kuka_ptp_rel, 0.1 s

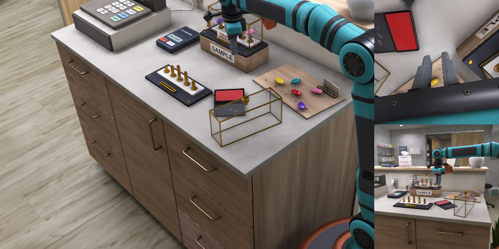R joints -26 7 86 0 86 122, 669 293 1008, 1 1 -100, 99 -12 1, 18. Base. Camera -875 661 1971, 77 -8 -63, -19 -98 -10

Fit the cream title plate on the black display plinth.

PTP_REL {A1 1.25, A2 -1.83, A3 2.11, A4 0.01, A5 -0.32, A6 3.38}
